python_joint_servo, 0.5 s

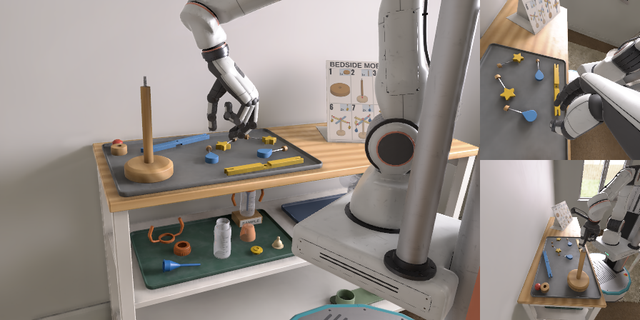R joints -24 1 110 -45 102 136, 500 104 127, 30 11 -95, -69 -66 -30, 34, tips 21 39 177, 34 94 178, 9 94 178, -14 57 94, -31 55 85. Torso joints 325. Camera -208 819 431, 62 -69 -36, -73 -68 4
arm.servo_j([-0.421, 0.016, 1.915, -0.785, 1.788, 2.365])
arm.gripper.move(0.034)
arm.move_thumb(0.021, 0.039, 0.177)
arm.move_index(0.034, 0.094, 0.178)
arm.move_middle(0.009, 0.094, 0.178)
arm.move_ring(-0.014, 0.057, 0.094)
arm.move_little(-0.031, 0.055, 0.085)
torso.move(0.325)

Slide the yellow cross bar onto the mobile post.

arm.servo_j([-0.299, 0.010, 1.963, -0.624, 1.758, 2.498])
arm.move_little(-0.030, 0.055, 0.085)
